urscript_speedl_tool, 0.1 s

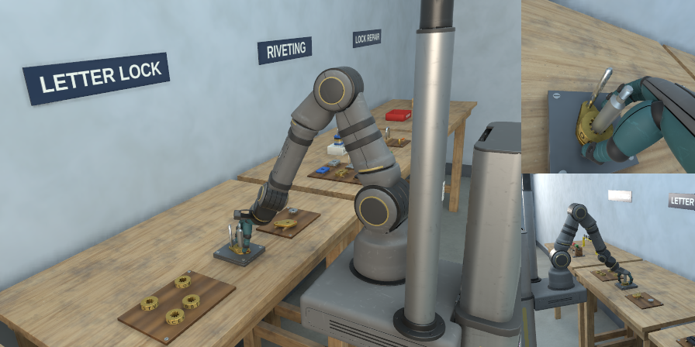R -91 561 1067, -30 95 -5, -24 -3 97, 49, tips 13 8 105, 20 70 106, 6 69 105. Base. Camera 595, -2 32 95, 100 7 0

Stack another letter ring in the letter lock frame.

speedl(in_tool([0.050, 0.004, -0.195, 0.00, 0.00, 0.00]), a=5)
rq_move(100)
set_thumb([0.000, 0.000, 0.000])
set_index([0.000, 0.000, 0.000])
set_middle([0.000, 0.000, 0.000])
set_base([0.000, 0.000, 0.00])
